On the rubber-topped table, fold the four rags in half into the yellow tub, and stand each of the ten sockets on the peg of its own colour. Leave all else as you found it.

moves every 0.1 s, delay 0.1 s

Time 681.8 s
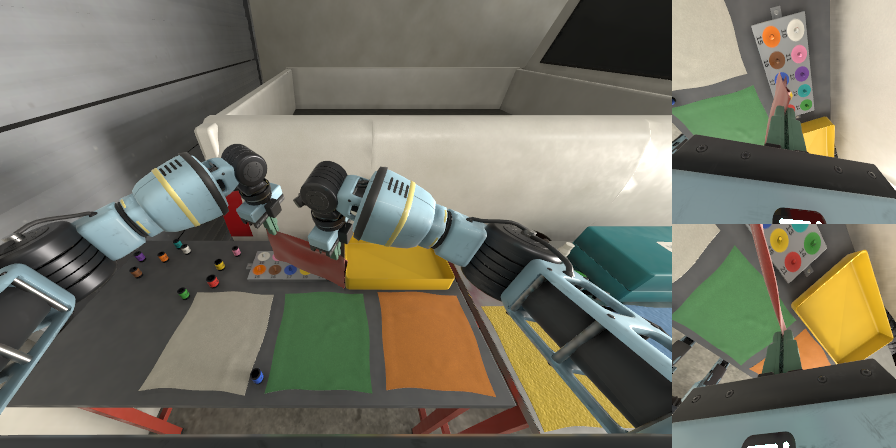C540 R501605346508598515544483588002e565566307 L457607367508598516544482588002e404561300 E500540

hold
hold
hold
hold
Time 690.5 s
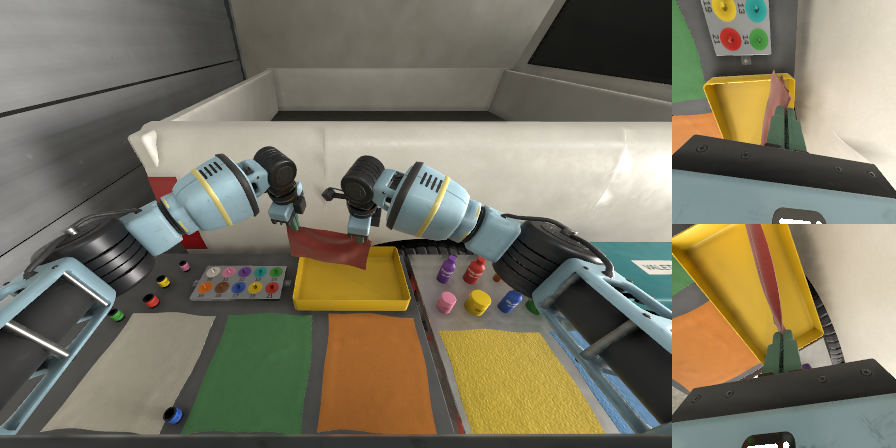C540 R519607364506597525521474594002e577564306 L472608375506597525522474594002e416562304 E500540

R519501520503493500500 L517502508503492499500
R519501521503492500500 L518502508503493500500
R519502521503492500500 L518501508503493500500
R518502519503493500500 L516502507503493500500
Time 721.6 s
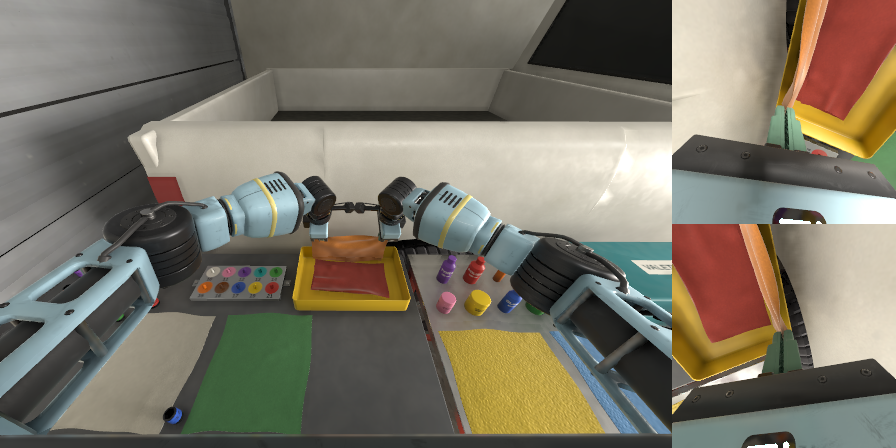C540 R538624381500594534500466594002e585570303 L488626381500594535499535406002e437558308 E500540

R501513485499500500500 L500514485499499499500
R500513485 L500513485
R500513485499500500500 L500513485499500500500
R500514485499500500500 L500513485
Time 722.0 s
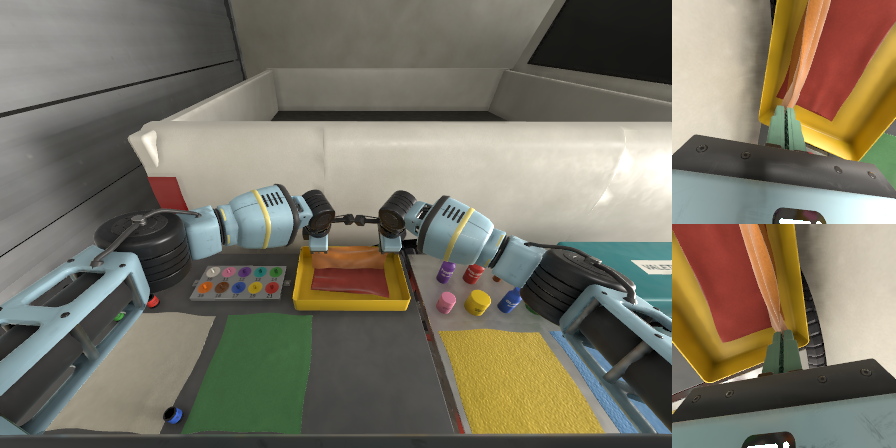C540 R538630374500594534500466594002e590574300 L489632374500594534500534406002e432561307 E500540

R501514485498500500500 L500513486499500500500e495502500
R500514486 L500514487498500500500
R500515486 L500514487
R500515486499500500500 L500515486
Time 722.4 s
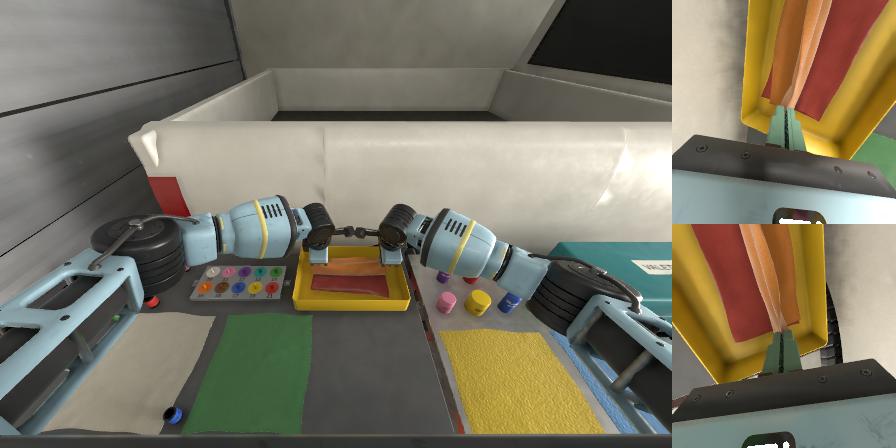C540 R538636368500595532500468595002e593578298 L489638368500595531500531405002e429562307 E500540

R500514486 L500514486499500500500
R500514486498500500500 L500515486
R500514487 L500515487499500500500
R500515486498500500500 L500515487498500500500
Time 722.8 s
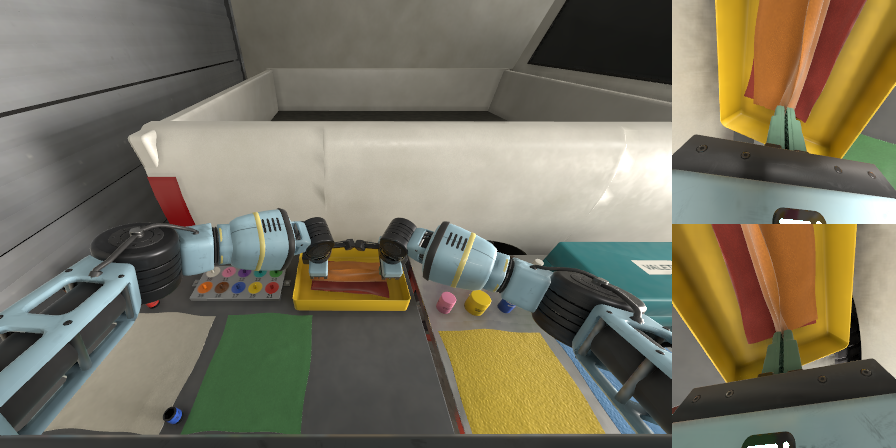C540 R538643362500595530500470595002e595581295 L489644361500595530500530405002e428566306 E500540

R500515486498500500500 L500515487498500500500
R500514486498500500500 L500514486498500500500
R500514485498500500500 L500513486498500500500
R500512486498500500500e503502497 L500512486498500500500
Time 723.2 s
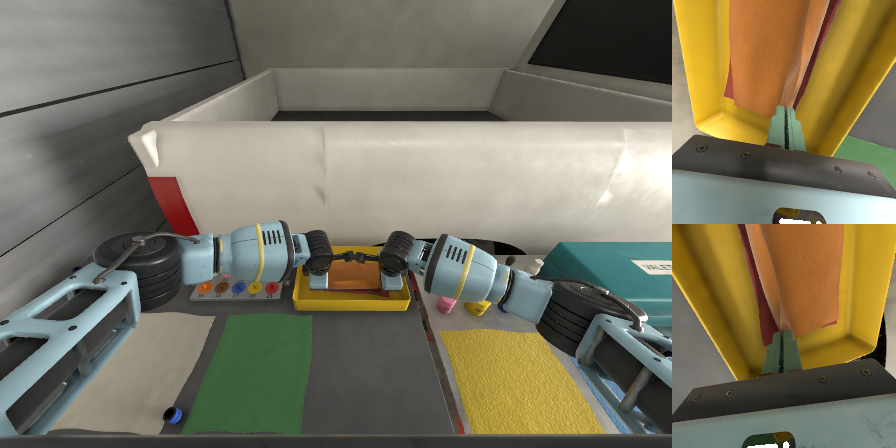C540 R538649355500596527500473596002e596584293 L489650355500596527500527404002e426569305 E500540

R500510488498500500500 L500510488498500500500
R500506492498499500500 L500507492498500500500
R500505495 L500505495
R500502498 L500502498
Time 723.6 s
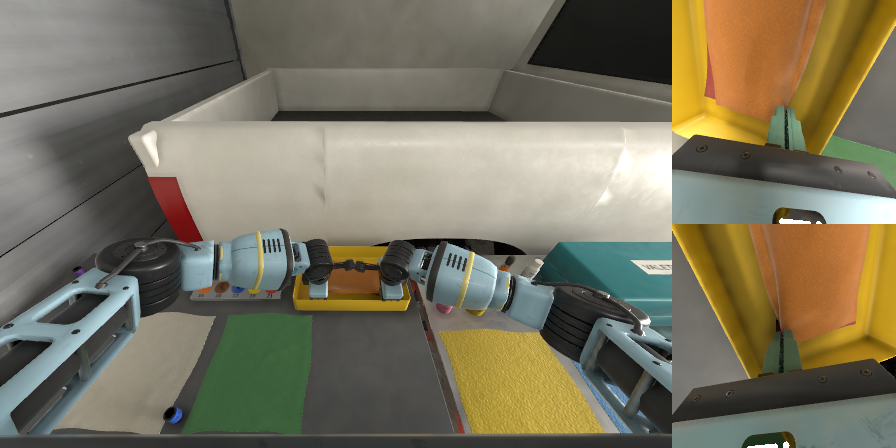C540 R538653351500597524499476597002e598586292 L489655351500597524500524403002e426571304 E500540

hold
hold
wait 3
R500500500500500500518 L500500500500500500518
hold
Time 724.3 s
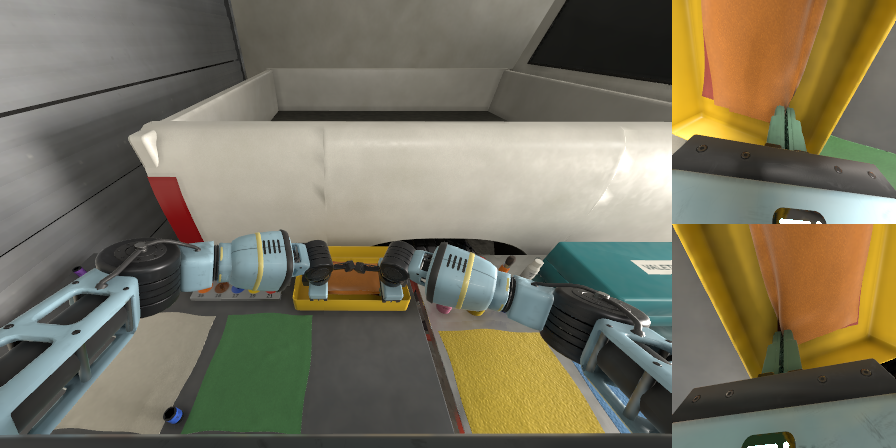C540 R538653351500597524499476597002e598586292 L489655350500597524500524403002e426572304 E500540

L500500499
hold
R500499499 L500499500
L500499499
